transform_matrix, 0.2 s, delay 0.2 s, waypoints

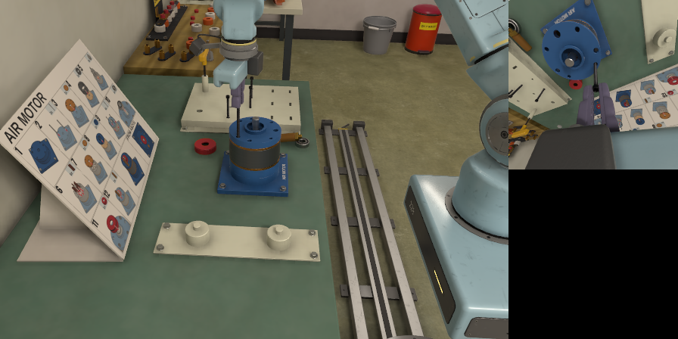R 527 -164 180, 1 0 -100, 25 97 0, 8. Base. Camera 463 624 574, 3 -81 -58, -100 -5 2
matrix: -0.969 0.246 0.008 0.527 0.246 0.969 0.002 -0.164 -0.007 0.004 -1.000 0.180; gripper: 0.008
base: 0.000 0.000 0.000

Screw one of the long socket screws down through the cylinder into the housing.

matrix: -0.995 0.098 0.007 0.527 0.098 0.995 0.003 -0.164 -0.007 0.004 -1.000 0.151; gripper: 0.000
base: 0.000 -0.001 0.000
